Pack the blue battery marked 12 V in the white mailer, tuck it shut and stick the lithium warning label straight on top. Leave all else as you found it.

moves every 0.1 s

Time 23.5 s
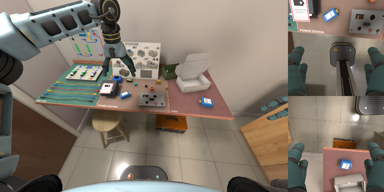C548 R623571296500600500400500500112t519434631i519566631m481566631r481434631e616519220 L469564347500600500600500500112t519566631i519434631m481434631r481566631e413522295

R499499499 L499500499
B501498500
B503493502
B505485504
B508478506
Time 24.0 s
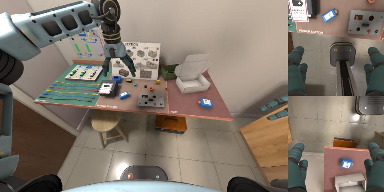C548 R623570296500600500400500500112t519434631i519566631m481566631r481434631e616519220 L469564347500600500600500500112t519566631i519434631m481434631r481566631e414522295

B511471507
B513464508
B515458510
B517453512
B519448513
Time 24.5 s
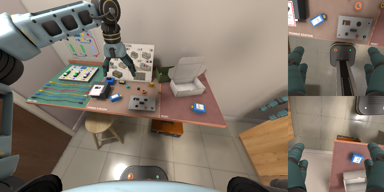C548 R623571296500600500400500500112t519434631i519566631m481566631r481434631e614519219 L469564347500600500600500500112t519566631i519434631m481434631r481566631e411522295

L500499499 B521444513
B522441514
B523438515
B524436516
B524436516
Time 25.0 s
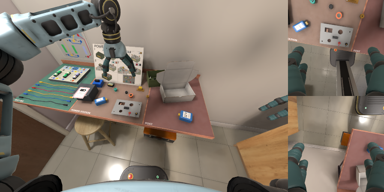C548 R623571296500600500400500500112t519434631i519566631m481566631r481434631e612519218 L469564347500600500600500500112t519566631i519434631m481434631r481566631e410522294

B524436516
B524437515
B523438515
B522441514
B520444514
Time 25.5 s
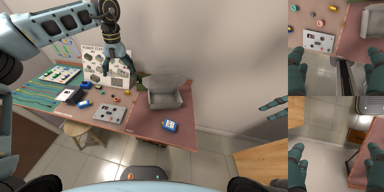C548 R623571296500600500400500500112t519434631i519566631m481566631r481434631e616519220 L468564347500600500600500500112t519566631i519434631m481434631r481566631e413522295

B519449513
B517454512
B515459510
B513465508
B511471507
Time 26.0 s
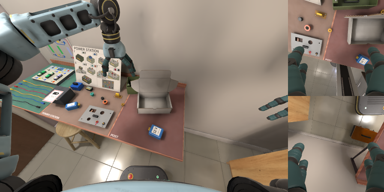C548 R622571296500600500400500500112t519434631i519566631m481566631r481434631e614519219 L468564347500600500600500500112t519566631i519434631m481434631r481566631e411522294

B508478505
B505486503
B502494502
hold
hold
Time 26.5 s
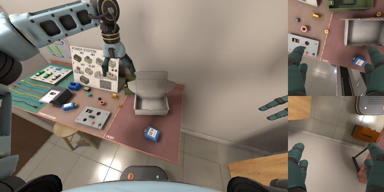C548 R622571296500600500400500500112t519434631i519566631m481566631r481434631e616519220 L468564347500600500600500500112t519566631i519434631m481434631r481566631e413522295

hold
hold
hold
R498500500500501500500
R493501505502504502500
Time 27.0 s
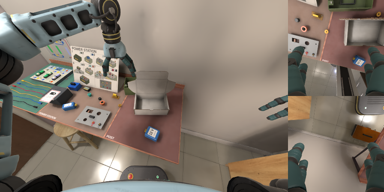C548 R623571296500600500400500501112t519434631i519566631m481566631r481434631e616519220 L469564347500600500600500500112t519566631i519434631m481434631r481566631e413522295

R487504514504510506500e509514510
R479508525505518511500e515525517
R469511536506525516500e519535525
R458511546505532521500e520543533
R447509552503537527500e518549540
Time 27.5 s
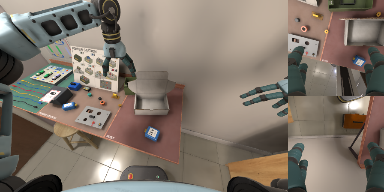C548 R611575310482598509407480530112t519434631i519566631m481566631r481434631e621528227 L469564347500600500600500500112t519566631i519434631m481434631r481566631e413522295

R436504556499541532500e515556548
R427499556494542536500e508558554
R420492554488541539500
R417486550482538540500
R417481543477534539500e485550559
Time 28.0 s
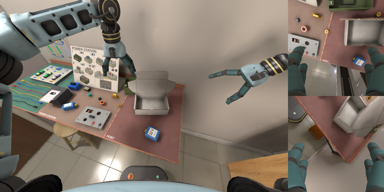C548 R581573332444581517457453577112t519434631i519566631m481566631r481434631e624551248 L469564347500600500600500500112t519566631i519434631m481434631r481566631e413521295

R421477535475529536500e479544557
R428475526474523532500e477537548
R439476518476517527500e477529541
R452479512480512521500e479523532
R467485507486508514500
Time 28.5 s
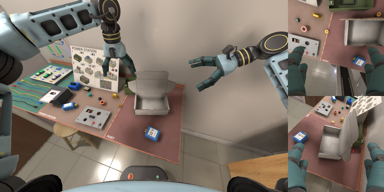C548 R555563341420559513497475597112t519434631i519566631m481566631r481434631e616565267 L469564346500600500600500500112t519566631i519434631m481434631r481566631e413521294

R481491503
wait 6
R499499498
hold
R498499498
hold
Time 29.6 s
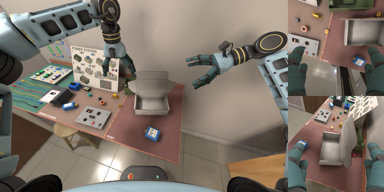C548 R551562342418556512500479598112t519434631i519566631m481566631r481434631e614567270 L469564346500600500600500500112t519566631i519434631m481434631r481566631e413522295

hold
R499499498
hold
Rt500509500i500491500m500491500r500509500 L500501497500502500500t500490500i500510500m500510500r500490500
Rt500512500i500488500m500488500r500512500 L504506492500508500500t500488500i500512500m500512500r500488500
Rt500511500i500489500m500489500r500511500 L511513485500517500500t500489500i500512500m500512500r500488500
Rt500511499i500489499m500490499r500510499 L520522475500529500500t500499501i500503501m500503501r500497501
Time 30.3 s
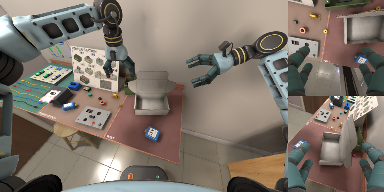C548 R551562341418556512500479598093t519446631i519555631m481555632r481445632e614567269 L471567344499600500599501489093t519554631i519445631m481445631r481555631e413522295

Rt500511500i500489500m500489500r500511500 L527531467500540500500t500490501i500515502m500515502r500485502
Rt500511500i500489500m500489500r500511500 L533537460500548499500t500498500i500503500m500503500r500496500
Rt500512500i500488500m500488500r500512500 L535541457500552499500t500487500i500519500m500519500r500481500
Rt500512500i500489500m500489500r500511500 L537542455499554499500t500502499i500496498m500496498r500504498e511516510
Rt500512500i500489500m500489500r500511500 L538542454499555499500e516516511
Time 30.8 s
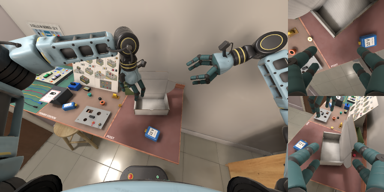C548 R551562341418556512500479598060t519463631i519539631m481539631r481461631e614567270 L485582328499600500570501428076t519548632i519455632m481455632r481545632e414528297

Rt500512500i500488500m500488500r500512500 L538543454499556500500e521516512
Rt500512500i500488500m500488500r500512500 L538543454499556499500
Rt500511500i500488500m500488500r500512500 L538543454500556499500
Rt500505500i500489500m500489500r500511500 L537542455500555499500
Rt500504500i500494500m500494500r500506500 L535540456500552499500
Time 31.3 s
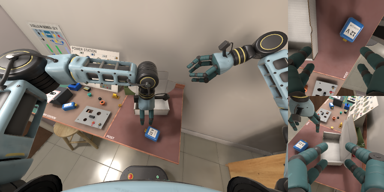C548 R551562342418556512500479598029t519478631i519523631m481524631r481476631e614567270 L501600310499600501498501400087t519552631i519448631m481448631r481552631e424535303

Ri500497499m500497499r500503499 L531535461499546499500
Ri500498500m500498500r500502500 L525528469499537499500
R499499498 L517519478499526499500
Ri500499500 L509511487
Rm500499500r500501500 L503505494500506499500
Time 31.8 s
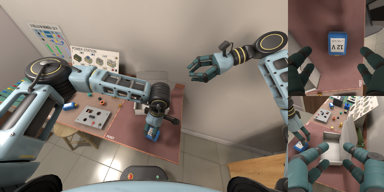C548 R551562341418556512500479598025t519480631i519521631m481521631r481479631e614567270 L509610300500600500456500410087t519552631i519448631m481448631r481552631e434541305

hold
hold
L499499499
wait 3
L498499498
hold
hold
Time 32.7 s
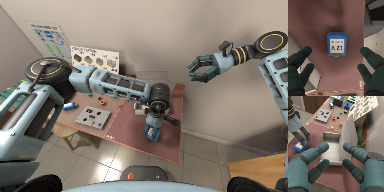C548 R551562341418556512500479598025t519480631i519521631m481521631r481479631e614567270 L509610300500600500456500410087t519552631i519448631m481448631r481552631e434541305

hold
L498507498t500497500i500504500m500504500r500496500
L498517498t500496500i500505500m500505500r500495500
L498531497i500505500m500505500r500495500
L498541497501500501500t500496500i500505500m500505500r500495500
L498546497t500496500i500505500m500505500r500495500
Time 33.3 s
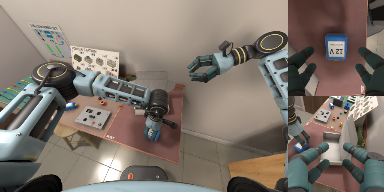C548 R551562341418556512500479598025t519480631i519521631m481521631r481479631e614567270 L509618299500600500456500410079t519548631i519453631m481453631r481547631e435545305

L498545498t500496500i500505500m500505500r500495500
L498538499t500496500i500505500m500505500r500495500
L499529498500500499500t500496500i500505500m500505500r500495500e505511500
L499518499t500496500i500505500m500505500r500495500e502505500
Lt500496500i500505500m500505500r500495500e500502500
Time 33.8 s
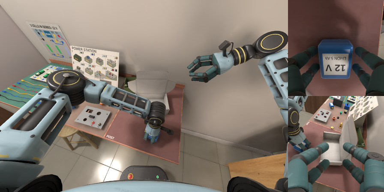C548 R551561341418556512500479598025t519480631i519521631m481521631r481479631e614567270 L509632299499600500456500410066t519542631i519460631m481460631r481540631e438551305

Lt500496500i500505500m500505500r500495500
L499500499t500495500i500505500m500505500r500495500
Lt500495500i500505500m500505500r500495500
Lt500495500i500505500m500505500r500495500
Lt500495500i500499500m500499500r500499500
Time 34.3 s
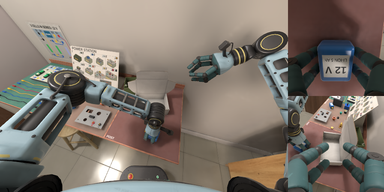C548 R551562341418556512500479598025t519480631i519521631m481521631r481479631e614567269 L509634299500600500456500410055t519535631i519464631m481464631r481535631e437552305

L499498499i500505499m500505499r500495499
L499490499t500488498i500519497m500519497r500481497
L499479499t500481495i500532491m500532491r500469491
L499462500500499500500t500478494i500536489m500535489r500466489
L499446502500497500500
L499436507500491500500
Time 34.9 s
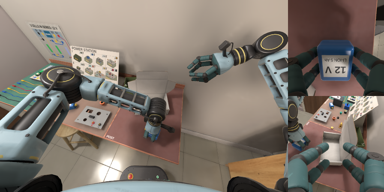C548 R551562341418556512500479598025t519480631i519521631m481521631r481479631e614567269 L509624299500600500457500410051t519532631i519466631m481466631r481533631e436547305

L498431515500484500500
L497433527500476500500
L496438538500471500500
L495454550500472500500
L494470556500478500500
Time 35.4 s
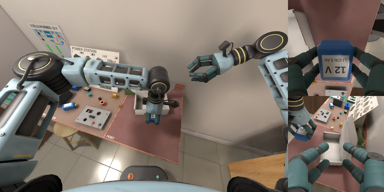C548 R551562341418556512500479598025t519480631i519521631m481521631r481479631e614567269 L508599311500600500486500401051t519533631i519466631m481466631r481533631e432537304

L494483551501486500500
L495489540501492500500
L496493523501496500500
R499499498 L498496510
hold
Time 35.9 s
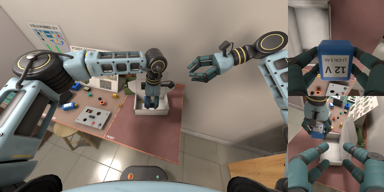C548 R551562341418556512500479598025t519480631i519521631m481521631r481479631e614567269 L506595326500600500500500400051t519533631i519466631m481466631r481533631e433536304

hold
hold
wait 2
R497501502 L499503507
R496503505 L500510516
R493506511 L502520531
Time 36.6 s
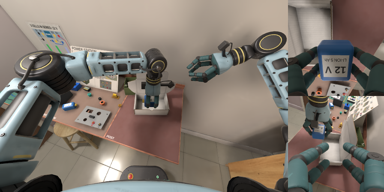C548 R551562342418556512500479598025t519480631i519521631m481521631r481479631e613568270 L506596329500600500500500400051t519533631i519466631m481466631r481533631e434537304

R491508517 L504529543
R488511523 L504539547
R487513527500500500500 L504547544
R485515530 L502552531
R484515530 L501554518
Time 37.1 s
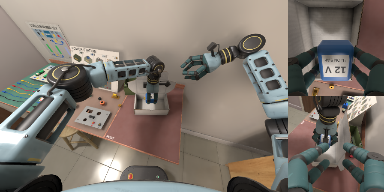C549 R547567352418556511500480598025t519480631i519521631m481521631r481479631e607569278 L508613346499600499500499400051t519532631i519466631m481466631r481533631e444547305

R485514527 L499551507
R487512523 L499546501
R490509518 L499536499
R493506513 L499526498
R495503507 L499514498
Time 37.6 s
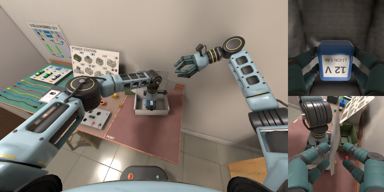C549 R542572361418556511500480598025t519480631i519521631m481521631r481479631e600570285 L508631348500600500500500400051t519533631i519466631m481466631r481533631e448557304

hold
L499500499
hold
hold
hold
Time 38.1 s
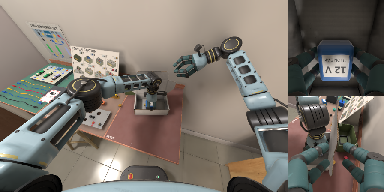C548 R542573363418556512500479598025t519480631i519521631m481521631r481479631e599570286 L508633348499600500500500400051t519533631i519466631m481466631r481533631e449558304

R495502499 Lt500489498i500518496m500518496r500483496
R491505500 L499497499t500499500i500499500m500499500r500499500
R487508501 L499491498t500502500i500498500m500498500r500502500
R485509501 L499483498501501499500t500504500i500496500m500496500r500504500
R484509500 L499474497507501496500t500509500i500493500m500493500r500508500
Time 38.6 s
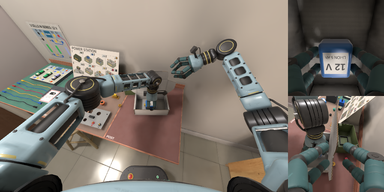C549 R538575363418556512500480598025t519480631i519521631m481521631r481479631e598571286 L508630348500600501500501400057t519536631i519463631m481463631r481536631e448557304

R484509500 L498470495515502492500t500509500i500493500m500493500r500509500
R485509500 L497472494527503487500t500505500i500496500m500496500r500506500e449471503
R485509501 L496477493534505483500
R484509501 L497484490534505482500
R484510501501500500500 L498490487528505484500
